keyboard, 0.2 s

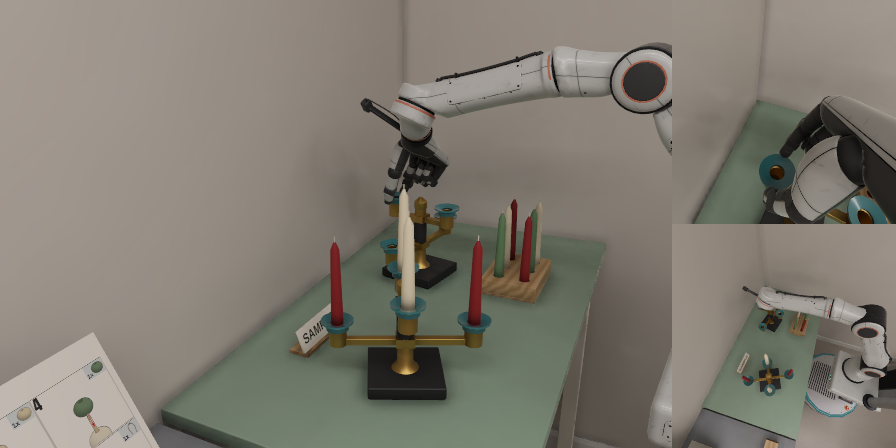R 132 433 1385, -31 93 21, 57 0 82, 30, tips 21 31 176, 22 102 178, 9 64 89, -15 61 79, -31 59 72. Base. Camera 627, -1 34 94, 100 3 0

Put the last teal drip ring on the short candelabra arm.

> f4 s1 x15 thumb -1 -8 1 index -1 7 1
